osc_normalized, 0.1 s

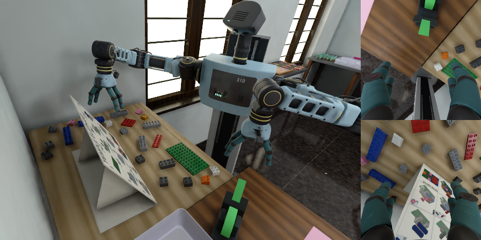R 430 -453 196, 14 3 -99, -13 99 1, 112, tips 19 -66 131, 19 66 131, -19 66 131, -19 -66 131. L 431 150 190, -1 0 -100, 19 -98 0, 112, tips 19 66 131, 19 -66 131, -19 -66 131, -19 66 131. Base. Camera 1004 140 624, -78 -33 -53, -43 90 8

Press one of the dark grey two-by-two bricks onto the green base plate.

[0.017, -0.009, 0.014, 0.004, -0.020, -0.014, -1.00, 0.000, 0.000, 0.000, 0.000, 0.000, 0.000, 0.000, 0.000, 0.000, 0.000, 0.000, 0.000, 0.000, 0.000, 0.000, 0.000, 0.000, 0.000, -1.00, 0.000, 0.000, 0.000, 0.000, 0.000, 0.000, 0.000, 0.000, 0.000, 0.000, 0.000, 0.000, 0.000, 0.000, 0.000]
